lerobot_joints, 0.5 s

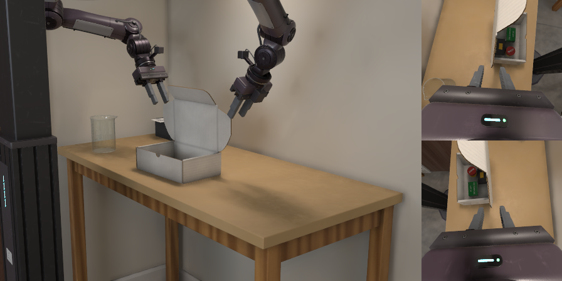R joints 53 47 -83 80 -52 12 20, 458 -143 202, -6 57 -82, 99 11 0, 36. L joints 9 47 -22 87 -71 -8 8, 416 223 201, 6 -57 -82, -99 -12 0, 36. Torso joints 935. Base. Camera -511 -1349 450, 57 79 -21, 81 -59 0
{"right_j1.pos": 52.7, "right_j2.pos": 46.8, "right_j3.pos": -82.5, "right_j4.pos": 80.0, "right_j5.pos": -52.5, "right_j6.pos": 12.4, "right_j7.pos": 19.7, "right_grip.pos": 33, "left_j1.pos": 8.5, "left_j2.pos": 46.5, "left_j3.pos": -21.6, "left_j4.pos": 86.7, "left_j5.pos": -71.2, "left_j6.pos": -7.5, "left_j7.pos": 7.6, "left_grip.pos": 32, "t1.pos": 935.0, "forward.pos": 0.0, "left.pos": 0.0, "turn_left.pos": 0.0}

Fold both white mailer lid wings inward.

{"right_j1.pos": 52.7, "right_j2.pos": 46.4, "right_j3.pos": -82.5, "right_j4.pos": 79.6, "right_j5.pos": -52.4, "right_j6.pos": 12.3, "right_j7.pos": 19.7, "right_grip.pos": 33, "left_j1.pos": 8.8, "left_j2.pos": 46.4, "left_j3.pos": -21.7, "left_j4.pos": 86.6, "left_j5.pos": -71.3, "left_j6.pos": -7.7, "left_j7.pos": 7.7, "left_grip.pos": 32, "t1.pos": 934.9, "forward.pos": 0.0, "left.pos": 0.0, "turn_left.pos": 0.0}
